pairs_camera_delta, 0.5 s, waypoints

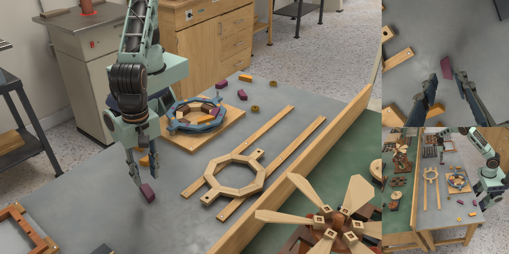R -121 125 864, 5 82 57, -83 35 -44, 38. Base. Camera 662, -5 -82 -56

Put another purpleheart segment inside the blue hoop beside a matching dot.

position x=+1 y=+36 z=+23 rotation rx=+0.4 ry=+2.2 rz=+1.9
